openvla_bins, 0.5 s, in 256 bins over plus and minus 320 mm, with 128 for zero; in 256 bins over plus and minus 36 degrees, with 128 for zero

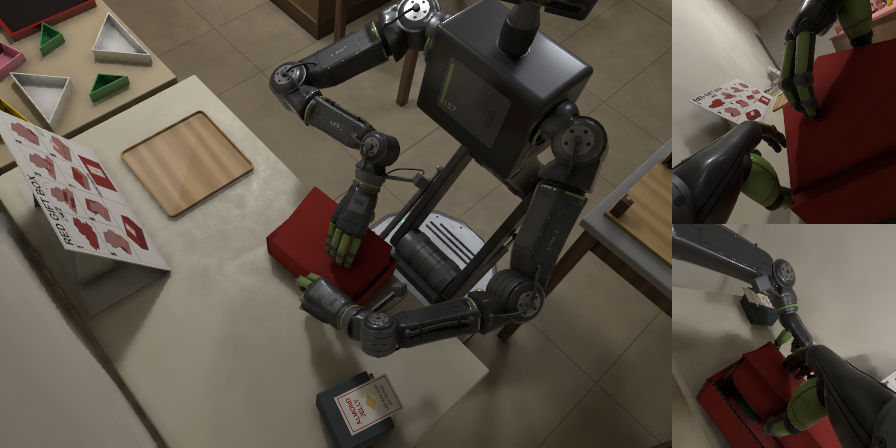R 38 50 1221, -13 65 74, -38 66 -65, 78, tips 16 0 125, 21 94 125, 4 93 125, -12 87 121, -27 89 109. L -38 158 1217, -27 20 94, 71 70 5, 60, tips 15 -9 125, 24 -84 125, 7 -84 125, -10 -40 66, -21 -39 60. Base. Camera 1171, 5 -52 -85

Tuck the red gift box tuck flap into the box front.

130 126 130 133 128 124 174 128 128 128 128 128 128 128 128 128 128 128 128 128 128 128 128 128 128 128 128 128 160 128 128 128 128 128 128 128 128 128 128 128 128 128 128 128 128 128 128
